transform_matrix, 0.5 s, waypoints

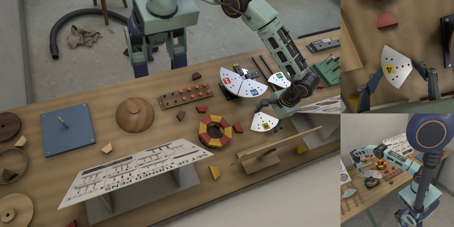R 646 276 838, -1 -1 -100, -100 0 1, 100. Base. Camera 855 -318 1662, -40 22 -89, 34 94 8
matrix: 0.002 -1.000 -0.008 0.646 -1.000 -0.002 -0.008 0.276 0.008 0.008 -1.000 0.838; gripper: 0.100
base: 0.000 0.000 0.000

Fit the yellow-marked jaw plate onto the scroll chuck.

matrix: 0.003 -1.000 0.002 0.646 -1.000 -0.003 -0.002 0.276 0.002 -0.002 -1.000 0.839; gripper: 0.075
